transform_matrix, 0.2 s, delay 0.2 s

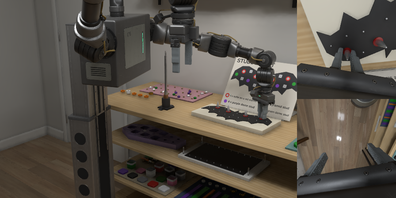R 477 -416 450, 0 0 -100, 0 100 0, 110. L 651 361 45, 0 0 -100, -73 68 0, 21. Base. Camera 804 -1465 679, -37 88 -29, 92 38 -2
right matrix: -1.000 0.001 0.000 0.477 0.001 1.000 0.000 -0.416 0.000 0.000 -1.000 0.450; gripper: 0.110
left matrix: -0.685 -0.729 0.000 0.651 -0.729 0.685 0.002 0.361 -0.001 0.002 -1.000 0.045; gripper: 0.021
base: 0.000 0.000 0.000

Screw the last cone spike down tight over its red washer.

left matrix: -0.699 -0.715 0.000 0.651 -0.715 0.699 0.000 0.361 0.000 0.000 -1.000 0.045; gripper: 0.000
